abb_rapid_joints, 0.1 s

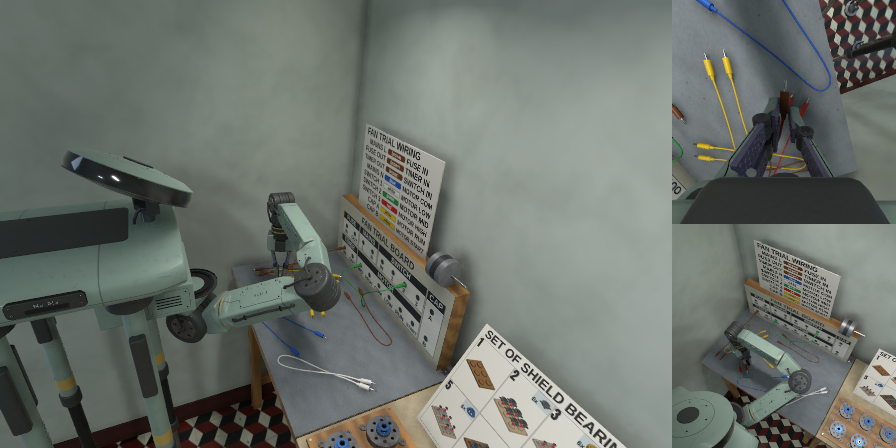R joints 38 112 -65 122 -55 105 24, 514 144 118, -6 -13 -99, -93 38 0, 11. Torso joints 529. Base. Camera 185 -874 867, 40 79 -46, 90 -42 7
MoveAbsJ [38.4,111.7,-64.8,122.3,-54.7,105.1,23.9], vmax, fine, tool0;
g_MoveTo 10.9;
Set_torso [528.5];
Set_base [0.0,0.0,0.0];

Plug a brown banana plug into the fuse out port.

MoveAbsJ [27.7,111.8,-65.8,111.0,-59.8,111.2,3.9], vmax, fine, tool0;
g_MoveTo 0.0;
